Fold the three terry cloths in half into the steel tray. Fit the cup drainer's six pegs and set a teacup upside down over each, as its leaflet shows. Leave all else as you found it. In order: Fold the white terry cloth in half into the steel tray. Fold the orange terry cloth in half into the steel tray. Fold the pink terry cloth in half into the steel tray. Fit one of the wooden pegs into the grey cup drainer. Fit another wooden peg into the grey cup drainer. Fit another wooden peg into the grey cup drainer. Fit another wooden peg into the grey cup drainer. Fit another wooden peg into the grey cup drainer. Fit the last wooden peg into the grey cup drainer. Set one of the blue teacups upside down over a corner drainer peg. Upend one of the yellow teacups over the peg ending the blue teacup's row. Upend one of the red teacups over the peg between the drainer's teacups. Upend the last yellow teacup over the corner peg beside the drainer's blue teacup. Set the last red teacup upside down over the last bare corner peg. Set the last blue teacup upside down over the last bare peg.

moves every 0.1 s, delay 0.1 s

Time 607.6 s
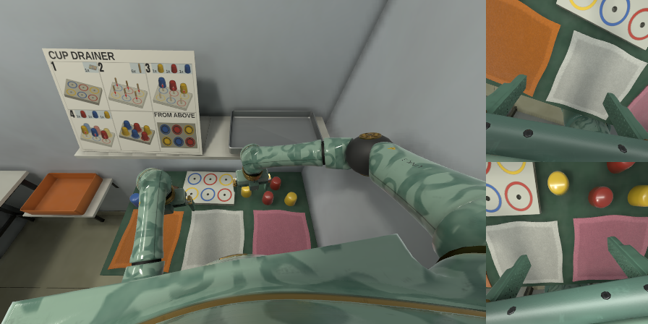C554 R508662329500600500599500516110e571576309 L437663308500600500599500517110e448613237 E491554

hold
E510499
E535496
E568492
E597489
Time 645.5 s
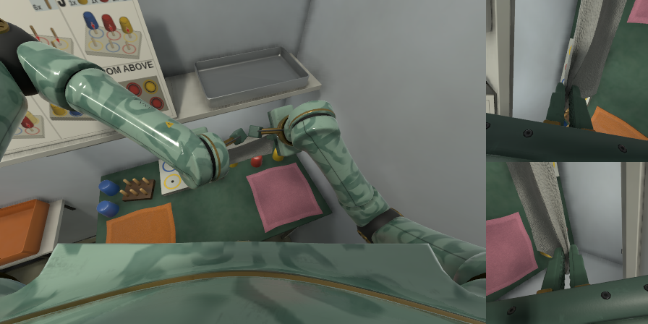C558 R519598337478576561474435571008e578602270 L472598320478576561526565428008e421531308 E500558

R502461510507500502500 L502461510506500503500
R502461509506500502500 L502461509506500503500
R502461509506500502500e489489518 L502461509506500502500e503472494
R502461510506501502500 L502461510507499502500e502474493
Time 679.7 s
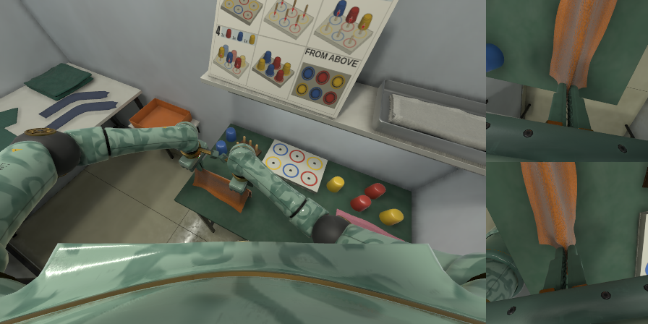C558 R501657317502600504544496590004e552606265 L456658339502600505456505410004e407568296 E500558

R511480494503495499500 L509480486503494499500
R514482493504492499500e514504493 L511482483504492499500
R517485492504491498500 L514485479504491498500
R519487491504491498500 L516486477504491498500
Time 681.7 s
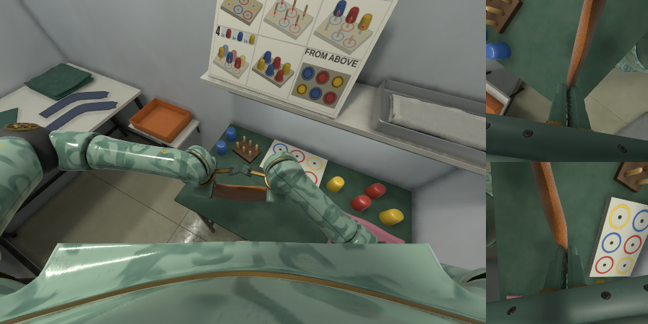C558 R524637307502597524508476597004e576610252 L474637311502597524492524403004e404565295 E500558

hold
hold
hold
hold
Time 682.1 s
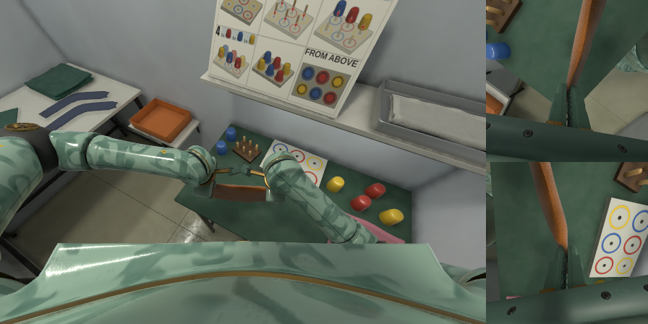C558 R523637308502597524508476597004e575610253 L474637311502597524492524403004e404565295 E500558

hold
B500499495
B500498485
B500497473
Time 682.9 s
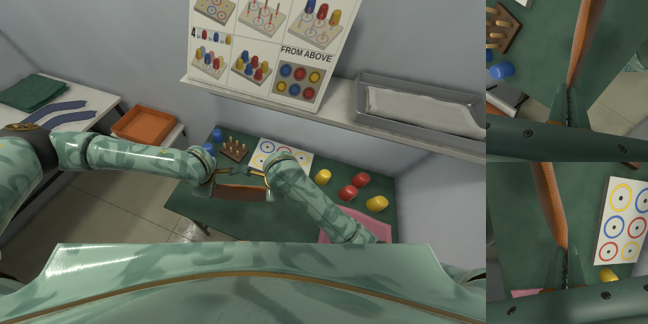C558 R523637308502597524508476597004e576610253 L474637311502597524492524403004e404565295 E500558

B500492431
B500491426
B500491422
B500491421
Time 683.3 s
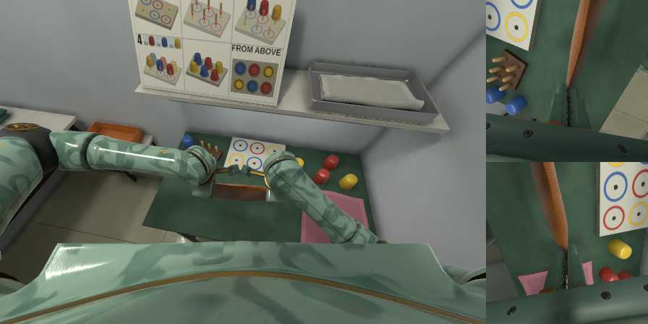C558 R523637308502597524508476597004e576610253 L474637311502597524493524403004e404565295 E500558

R500499499 B500491422
B499491424
B499492428
B500493434
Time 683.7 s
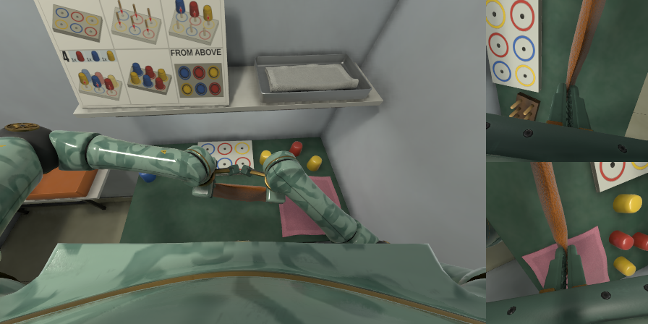C558 R524637307502597524508476597004e576610252 L474637311502597524493524403004e404565295 E500558

B500493440
B500494448
B500495457
B500496467
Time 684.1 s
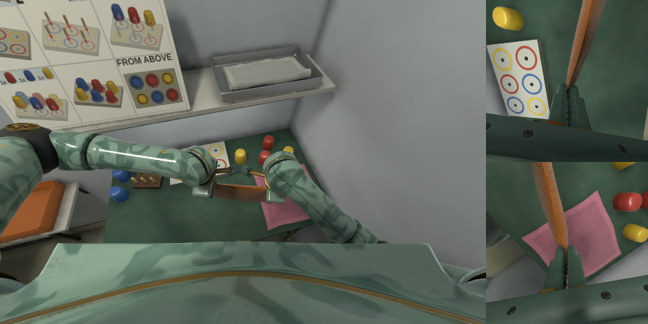C558 R523637308502597524508476597004e575610252 L474637311502597524493524403004e403565295 E500558

B500498478
B500499489
hold
hold
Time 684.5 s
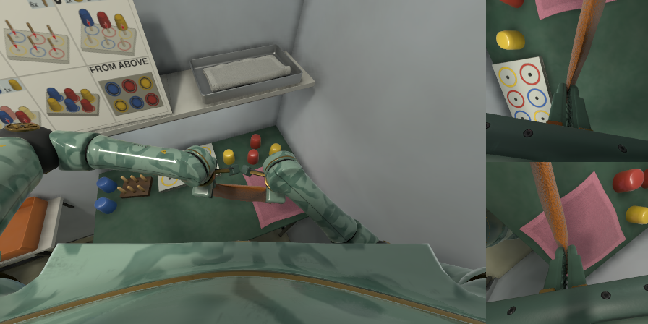C558 R523637308502597524508476597004e575610253 L474637311502597524493524403004e403565295 E500558

hold
hold
hold
hold
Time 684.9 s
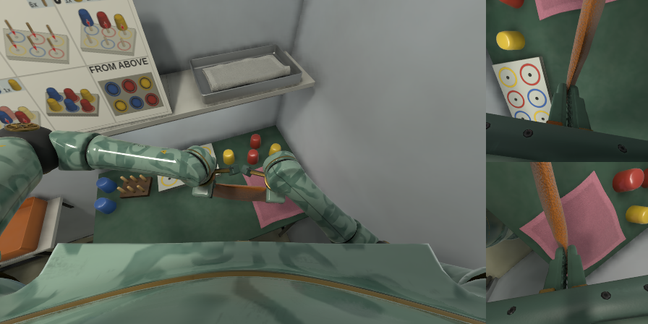C558 R523637308502597524508476597004e576610253 L474637311502597524493524403004e403565295 E500558

hold
hold
R499496504502499500500 L499495501502499500500
R498491509504497501500 L498491503504497500500
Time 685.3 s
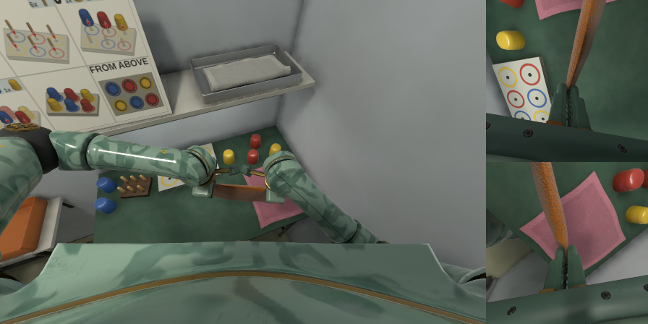C558 R523637308502597524508476597004e576610253 L474637311502597524493524403004e404565295 E500558

R496485514505494501500 L498486505505494501500
R495481519507492501500 L497481506507492501500
R493477525510491501500 L496476508509491502500
R492473528511489502500 L495472509511489502500
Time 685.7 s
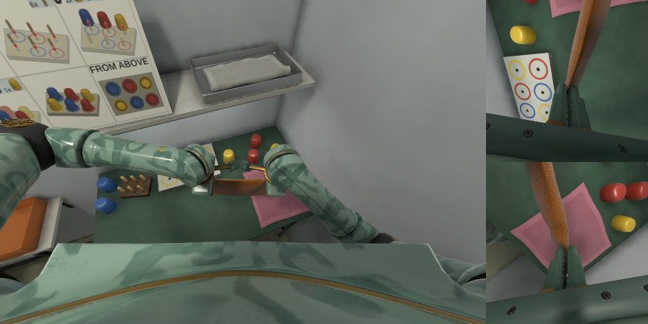C558 R522631313499595531500469595004e576608258 L473631313499595532500532405004e403563296 E500558

R492470530512488502500 L495470510512488502500
R492470530512488502500 L494471510512488502500
R492469529512488502500 L494470510512488502500
R492468527512488502500 L495469509512488502500
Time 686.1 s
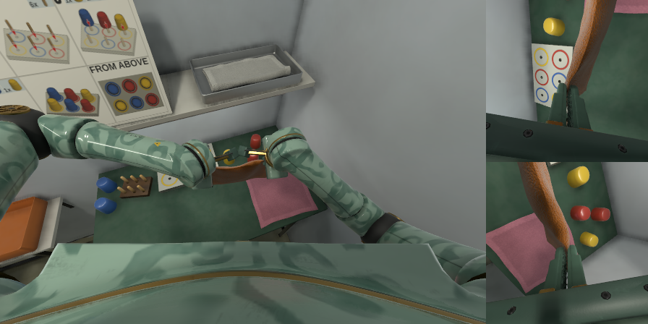C558 R518619326490588546485453587004e579603268 L470619318490588546515547413004e406557299 E500558

R493467524512490502500 L496468509511490502500
R495466522511492502500 L496466510510491502500
R498464518509495502500 L498464509509494502500
R499462515507498502500 L500463509507498502500
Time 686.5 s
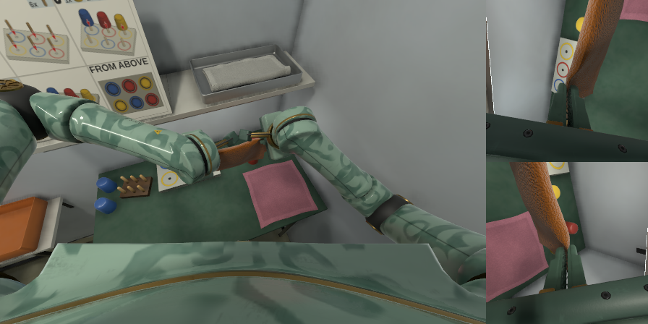C558 R515605337480579558475439575004e582597276 L468605322480579558526561425004e410548304 E500558

R500461513507499502500 L501462510506500503500
R501460511507500503500 L501461510506500503500
R502460509507500503500 L502460510507499502500
R502459509506500502500 L502459509507499502500
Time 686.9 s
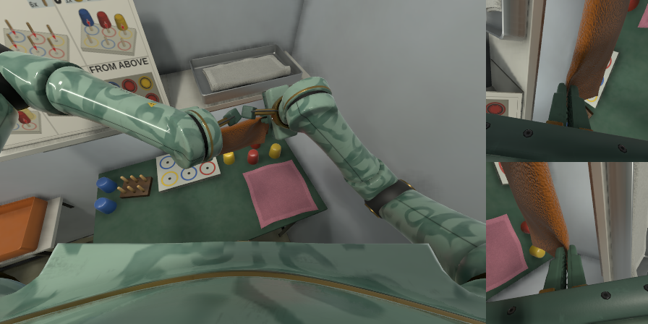C558 R515588343476572565475431568004e581592283 L469588326477572565524569432004e413534306 E500558

R503459510506500502500e493487516 L502459510507500503500
R502460511507500502500 L502460511506500503500
R503461512506500502500 L503461512505500502500e503474495
R504461512504500502500 L504461512505500501500e502479495
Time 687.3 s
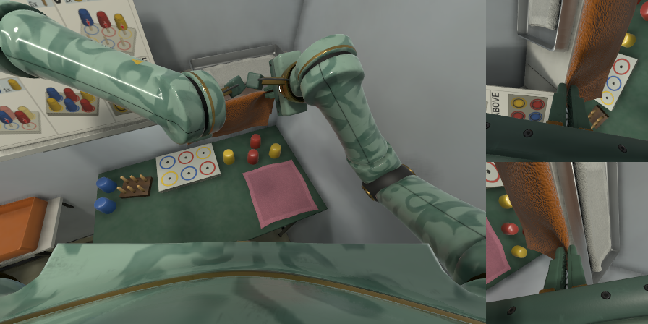C558 R516570348474565571478424561004e579586291 L470570331474565571522576439004e415519305 E500558

R504462513 L504462513e500483495
R505462514 L504462514e501485495
R505465516501501500500 L505465516e502490497
R505469518 L505469518501500501500e504494499
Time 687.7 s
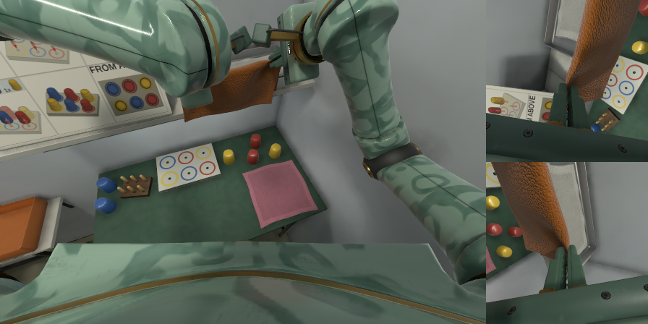C558 R518554354473562573479422558004e577575299 L471554337473562574521578442004e415511303 E500558

R506474521 L505474521e504499501
R506479524500500500500 L505479524500500500500e505507504
R505486527499500500500 L505486528499500499500
R504491530499500500500 L504492531499500499500
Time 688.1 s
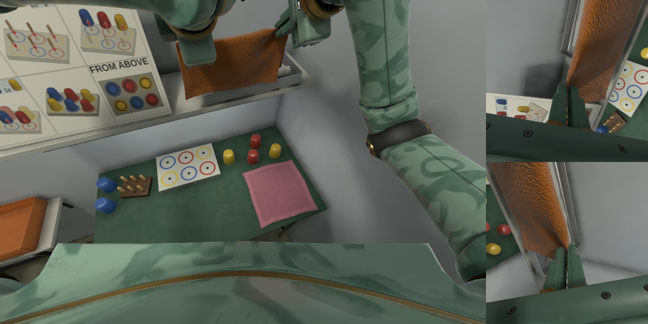C558 R520543363473563573479422559004e575566304 L474542346473563573521578441004e417511304 E500558

R503495532499500499500 L504496533
R504498534 L504498534499500499500
R504500534499500500500 L503500533
R503500533499500500500 L503500533499501500500e513522507
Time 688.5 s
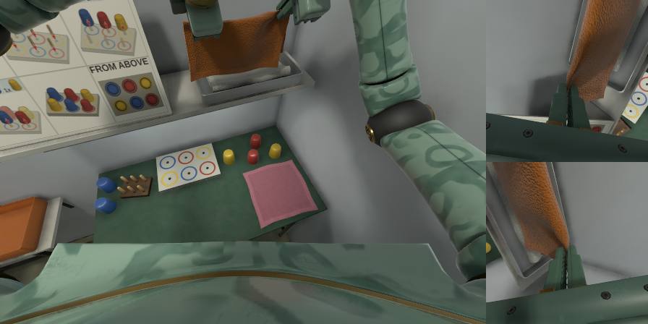C558 R522540377474565571478424561004e572559307 L475540360473565571523576439004e421518307 E500558

R503501532499500499500 L502501532499501500500
R502503531 L501503531499500499500
R500505529499501499500 L500505529500500499500
R500506527499501499500 L500506527499501499500
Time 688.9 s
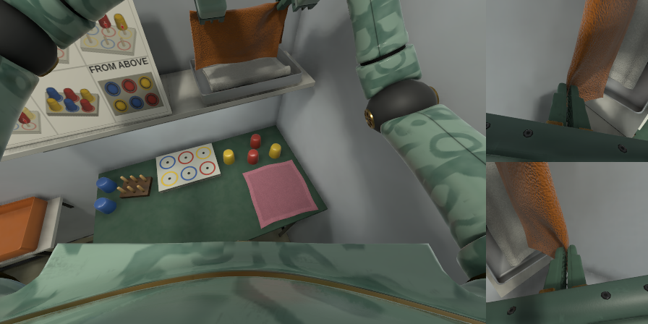C558 R522541392474567569477426563004e568552309 L476541374474568569523573436004e428525309 E500558

R499507525499500499500 L498507525499501499500
R498508523498500499500 L498508523499500499500
R497509520 L497509520499500499500
R497509518499500499500 L497509517
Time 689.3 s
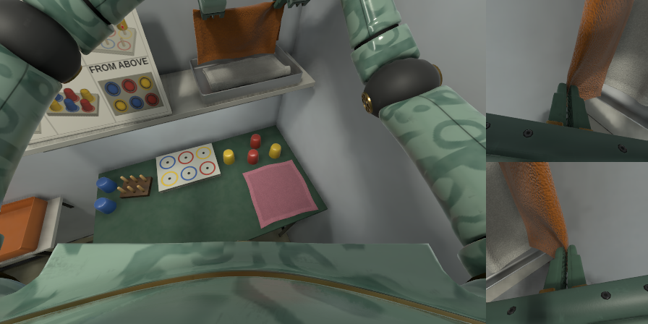C558 R522544403475570567476429566004e562544311 L475544386475570567524571434004e433528310 E500558

R497509514 L498508514499500500500
R498507510 L498507510499500500500
R499506506500501500500 L498505506
R499504503 L499504503
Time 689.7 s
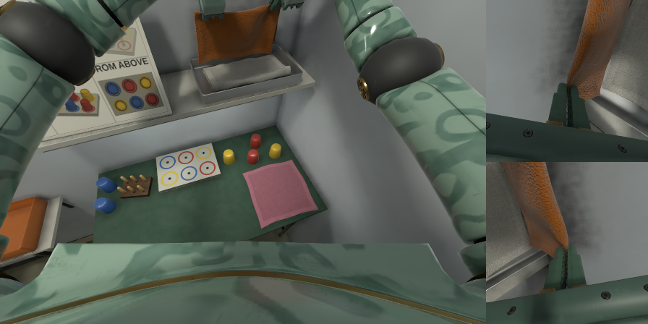C558 R521548410475571566475430567004e558538311 L474548392475572565525570433004e436529311 E500558

R499502501 L499502501
hold
hold
R500499499499500499500
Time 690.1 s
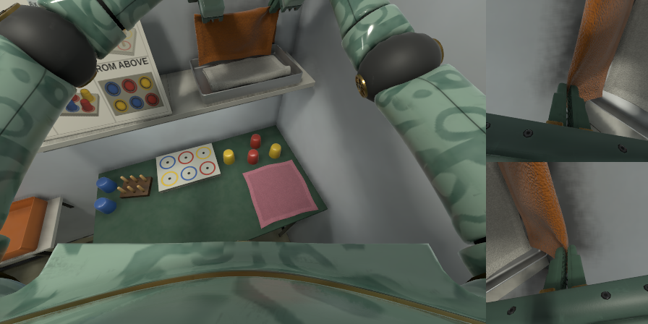C558 R520549411476571566476430567004e556537311 L474549394476572565525570433004e436530311 E500558

hold
L500499499499500499500
hold
L500499500500500500500
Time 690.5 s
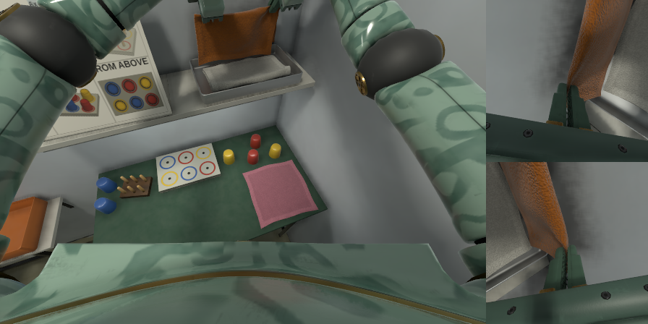C558 R520549411476572565475431568004e556536311 L474549394476572565525569432004e436530311 E500558

hold
L500500499
hold
hold
R501499499 L501499499
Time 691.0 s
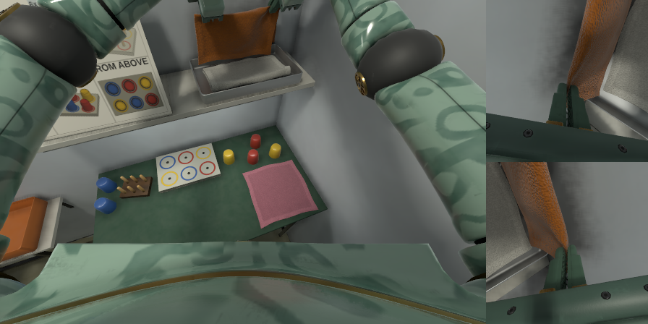C558 R520549411476572565475431568004e556536311 L474549394476572565525569432004e436530311 E500558

hold
hold
hold
hold
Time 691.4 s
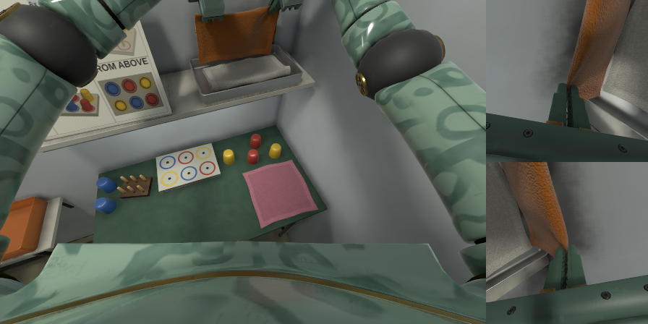C558 R520549411476572565475431568004e556536311 L474549394476572565525569432004e437530311 E500558

hold
R501501498 L500501498
R501503497 L501503497
R501505497 L501505496
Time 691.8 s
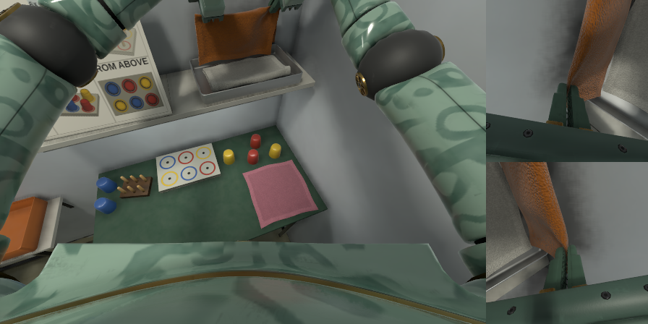C558 R520549411476572565475431568004e556536311 L474549393476572565525569432004e437530311 E500558

R501507496 L501507496
R502509494500499500500 L502509494
R502509493 L502510493
R503510492499500500500 L503510492499500499500
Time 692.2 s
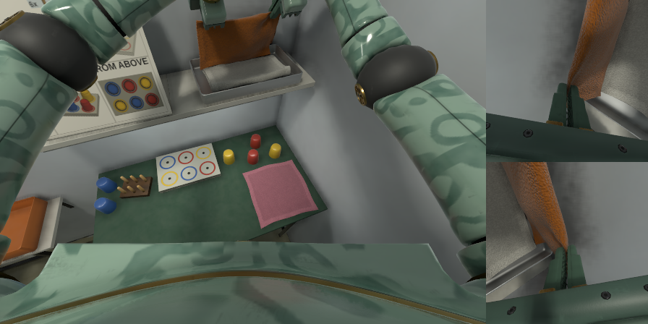C558 R521552409476572565475431567004e559542311 L475552392476572565525570433004e435532311 E500558

R503510491498500500500 L503509491498500499500
R503509491498500500500 L503509491
R503509491 L503509491498500499500
R503509491498500499500 L503509491
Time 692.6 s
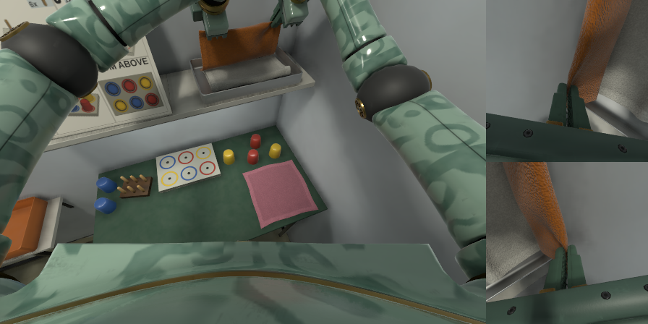C558 R522557406476573564475432569004e562548310 L476557388477573564525568432004e434535311 E500558

R503509490 L503509490498500500500
R503509490 L503509490
R503509491499500500500 L503509490499500499500
R503509491 L504509490499500499500
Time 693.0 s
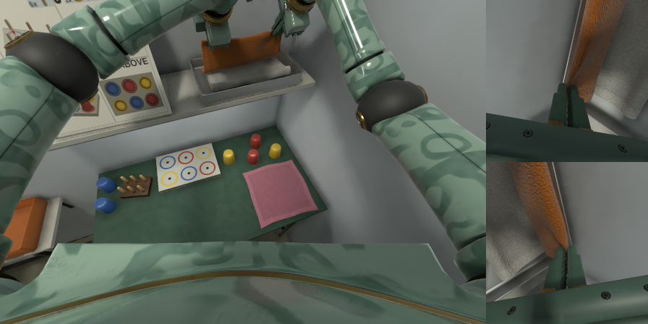C558 R524561402477574563475433569004e565554309 L477561385477574563525567430004e432537311 E500558

R503509490499500499500 L503509491
R503508490 L503509491499500500500
R503509490499499500500 L503509490
R503509491498499500500 L503508490499500499500
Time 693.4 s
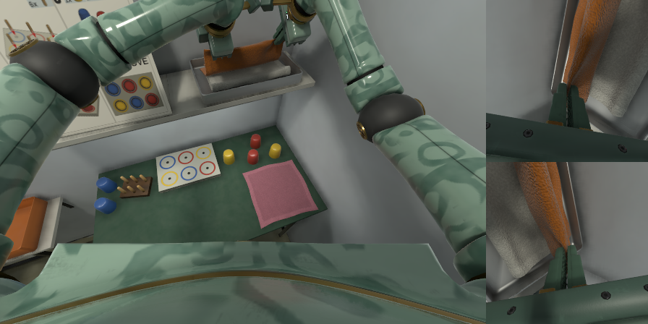C558 R525565398477575562474434570004e568559308 L479565381478575562526566430004e431539310 E500558

R503509491 L503508490
R503508491 L503509491498500500500
R503509490 L503509491
R504508490499500499500 L504508490
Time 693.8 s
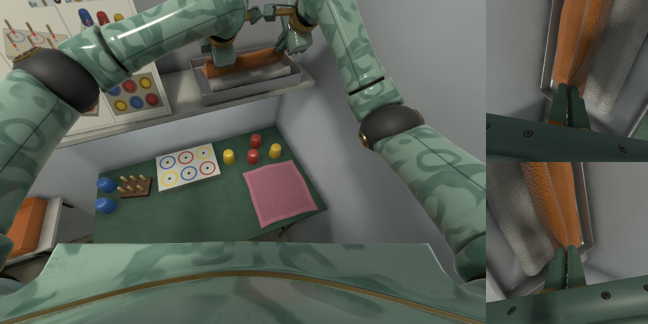C558 R527569394477576561474435571004e570563306 L480569377478576561526565429004e430542310 E500558

R504509490 L504508490
R502508490499500500500 L504508490499500499500
R503508490 L503508490
R504507490 L503508489
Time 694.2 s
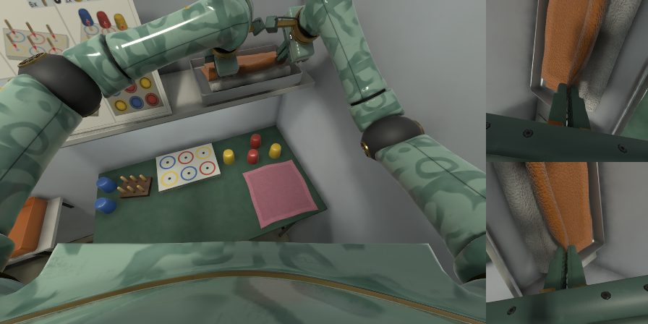C558 R528573390477576561473435571004e573568303 L482573373478576561526564428004e430543310 E500558

R503507490 L503507489
R503506491e502510494 L503506491
R503505492 L502505493
R502504494 L502504494
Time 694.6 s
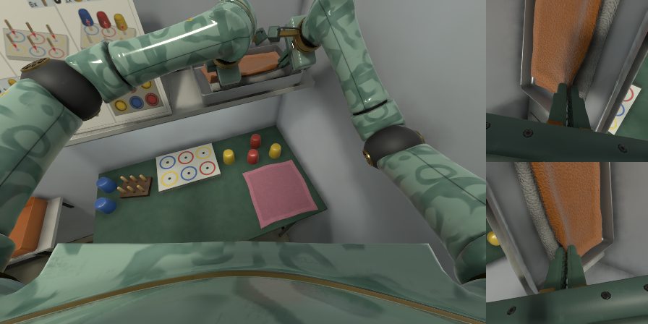C558 R530576386477576560474435572004e575572301 L483576369478577561526564428004e429545310 E500558

R501503496 L502502496
L501501498
hold
hold
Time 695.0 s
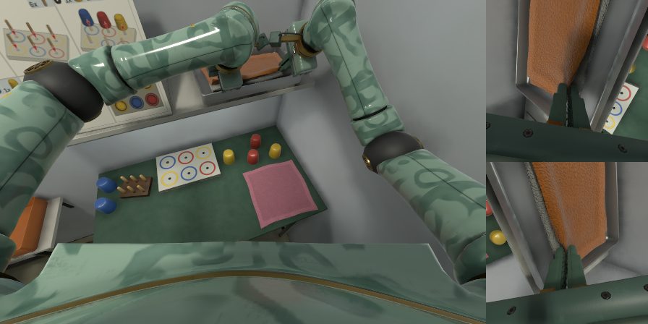C558 R530577384477576560474436572004e576574300 L484577367478577560526564428004e429546309 E500558

L500499499
R500499499500500500522 L500499499500500500522
hold
hold
hold
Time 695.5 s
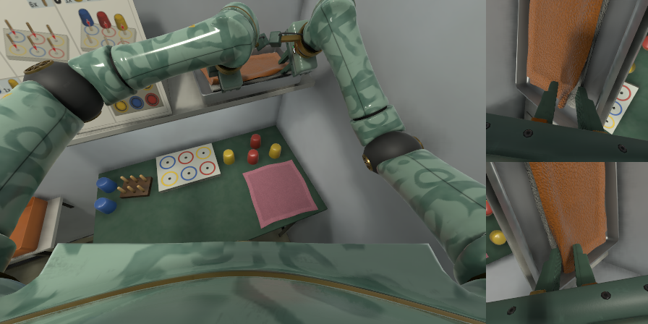C558 R530577384477576560474435572026e576574300 L484577367478577560526564428026e429546309 E500558

hold
hold
R500498498 L500498498
R501496496 L501496497
R502494495 L501493495
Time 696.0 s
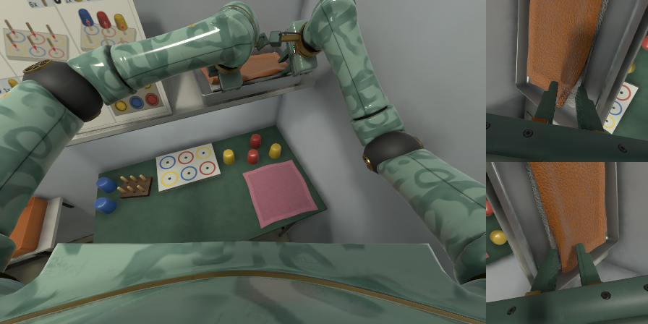C558 R530577384477576560473436572026e576574300 L484577367478577560526564428026e429546309 E500558

R502492494 L502492494
R502489492 L502490492
R502487491 L503488491500499500500
R502486489500501500500 L502486489
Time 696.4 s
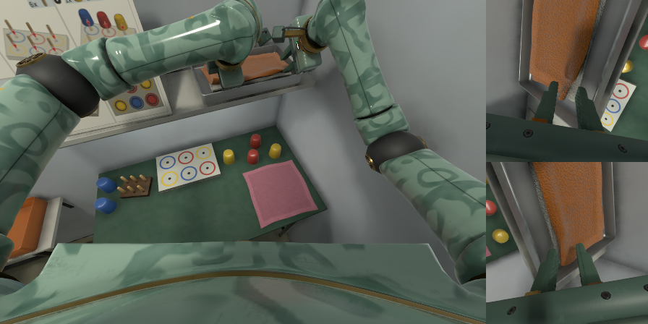C558 R531573381477576560474436572026e578573300 L485573364478577560526564428026e429543310 E500558

R502485488500501500503 L502486488501500501503
R500485486501500500500 L500485486502500501500
R498486484502500500507 L498486484502500501507
R495487480503500501500 L496486480503500501500
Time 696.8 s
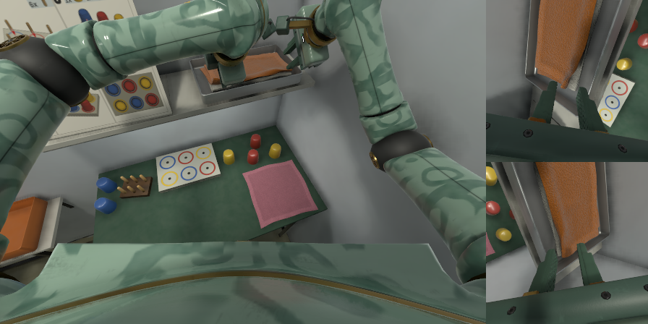C558 R532567375478576562474434571036e579572300 L485567358477575562526566430036e428538310 E500558

R493488478504500502506 L495488478503500501506
R494491479504500501500 L494491479503499502500
R496494482503500501503 L495494482503499502503
R498497486502500501500e500506496 L497496486502500501500
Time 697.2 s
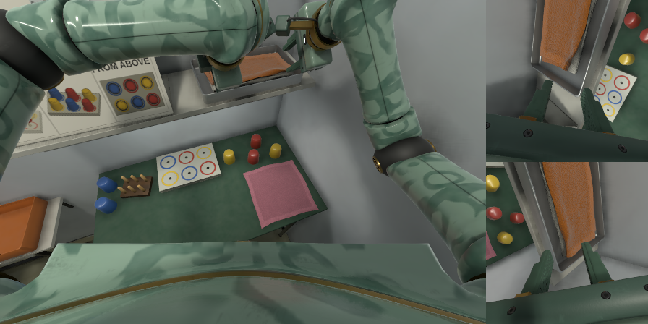C558 R529562367477571566475430567045e582574298 L483562350476571566525570433045e426530310 E500558

R500499490501500501500 L499498490502500501500
R499499495 L499499495
L500500499
hold
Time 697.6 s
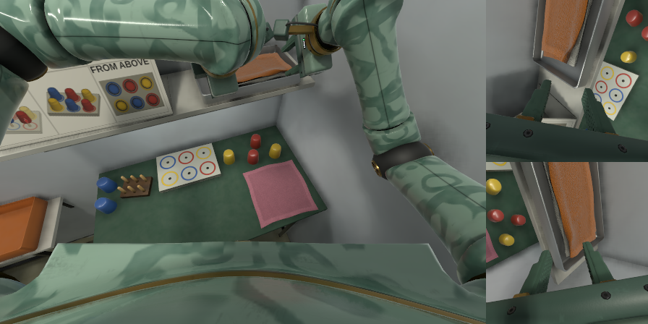C558 R528561363476570567476428566045e582576297 L481561346475569568524572435045e424526309 E500558

hold
L501500500
hold
Re494505499
Re482513497
Re473517496
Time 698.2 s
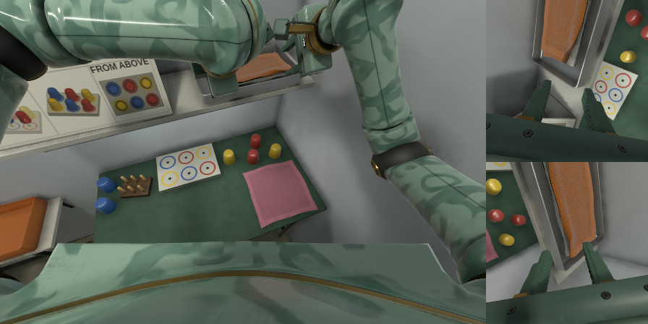C558 R528561363476570567476429566045e580576297 L482562346475569568524572435045e424526309 E500558

R499499499501500500500e465518495
Re471514495
hold
hold
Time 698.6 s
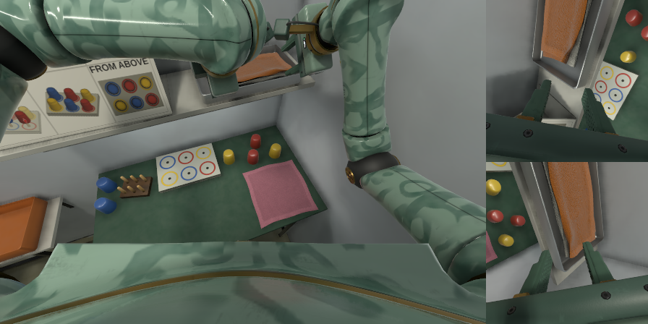C558 R528561363475569568476428565045e569583295 L482561346475569568524572435045e424526309 E500558

L501500504499500500495
L500500509499500500484
L499501514499500499500
L499502519498500499484
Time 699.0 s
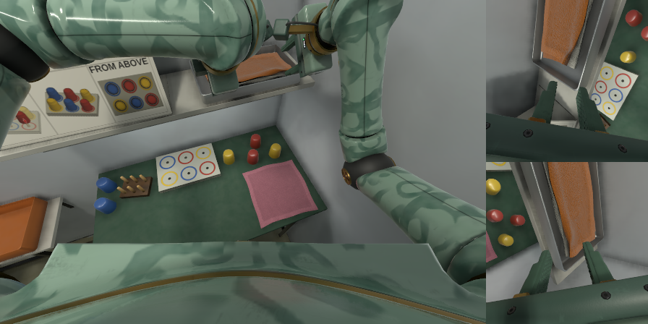C558 R528561363475569568476428565045e568583295 L481561348475570567524571434029e424527309 E500558

L499503524497500499500e504522502
L499503528497501499494e505522502
L498505529497501499500e505519501
L497506527497500499495
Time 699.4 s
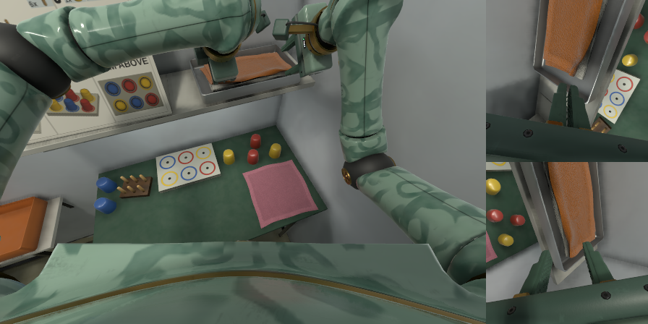C558 R528561363476569568476428565045e568583295 L481563358476573564525568431004e425534309 E500558

R500500499 L496507525496500498500
L496509524496501498500
L496510521496501498500
L496512517496500498500
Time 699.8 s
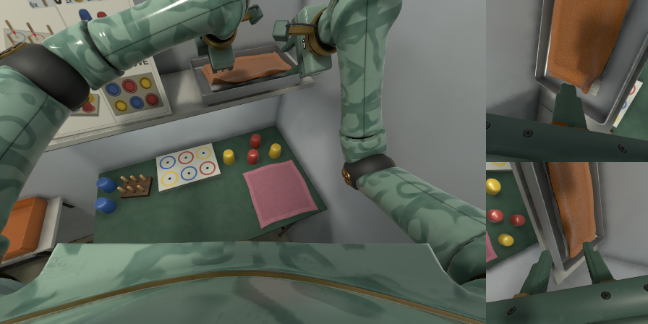C558 R528561363476569568476428565045e568583295 L479567370478578558527562427000e427540310 E500558

L496513513497500499500
L498514509
L499514505
L500514500500500499500
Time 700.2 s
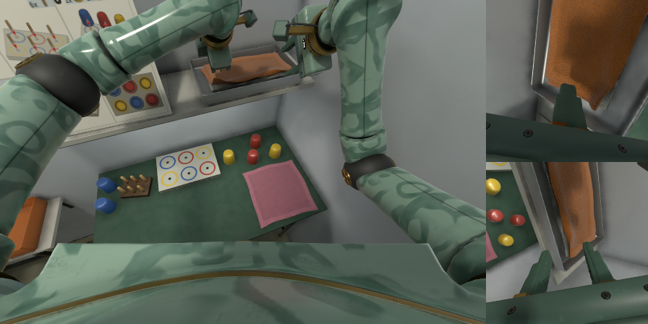C558 R528561363476569568476428565045e568583295 L478573376479581554528558424000e429544310 E500558

L501512497499500499500
L502509495
L502506493
L503503491
